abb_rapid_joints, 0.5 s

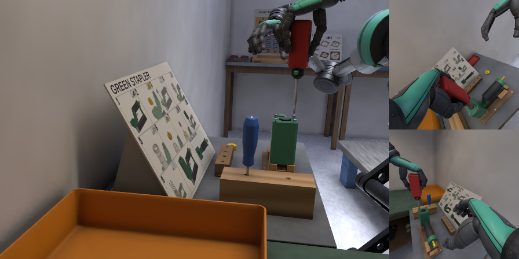R joints 19 56 23 126 -79 75 -161, 421 -221 1096, 0 63 -78, 89 36 29, 74, tips 15 2 125, 21 91 125, 4 91 125, -12 92 122, -28 93 108. L joints -24 136 64 121 102 -53 46, 444 33 1124, 9 -5 -100, -85 52 -10, 36, tips 15 -18 124, 21 -69 125, 4 -69 125, -13 -62 122, -28 -65 109. Torso joints 213. Base. Camera 805 917 1186, -13 -95 -27, -99 13 2
T_ROB_R: MoveAbsJ [18.9,56.2,23.1,126.2,-78.6,75.4,-161.0], vmax, fine, tool0;
T_ROB_R: g_MoveTo 73.8;
T_ROB_R: Set_thumb [15.0,2.3,124.6];
T_ROB_R: Set_index [21.0,91.4,125.2];
T_ROB_R: Set_middle [4.0,90.8,125.3];
T_ROB_R: Set_ring [-12.5,91.9,121.6];
T_ROB_R: Set_little [-28.0,93.5,107.6];
T_ROB_L: MoveAbsJ [-24.4,136.4,64.4,120.9,102.1,-52.5,45.8], vmax, fine, tool0;
T_ROB_L: g_MoveTo 35.7;
T_ROB_L: Set_thumb [15.3,-18.2,124.3];
T_ROB_L: Set_index [20.8,-68.9,125.0];
T_ROB_L: Set_middle [3.7,-68.9,125.5];
T_ROB_L: Set_ring [-13.0,-62.3,121.8];
T_ROB_L: Set_little [-27.7,-64.8,109.4];
Set_torso [212.8];
Set_base [0.0,0.0,0.0];

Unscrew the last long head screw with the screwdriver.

T_ROB_R: MoveAbsJ [18.7,56.1,23.1,126.2,-78.7,75.3,-161.1], vmax, fine, tool0;
T_ROB_R: g_MoveTo 73.7;
T_ROB_R: Set_thumb [15.2,2.2,124.3];
T_ROB_R: Set_index [21.0,91.2,125.0];
T_ROB_R: Set_middle [4.0,90.4,125.3];
T_ROB_R: Set_ring [-12.5,91.8,121.7];
T_ROB_R: Set_little [-27.7,94.3,107.2];
T_ROB_L: MoveAbsJ [-23.9,131.9,65.1,118.1,103.8,-57.2,41.3], vmax, fine, tool0;
T_ROB_L: g_MoveTo 21.0;
T_ROB_L: Set_thumb [18.3,-62.9,106.3];
T_ROB_L: Set_index [20.1,-46.9,117.7];
T_ROB_L: Set_middle [4.7,-53.5,120.3];
T_ROB_L: Set_ring [-12.3,-60.5,121.3];
T_ROB_L: Set_little [-27.6,-64.7,109.4];
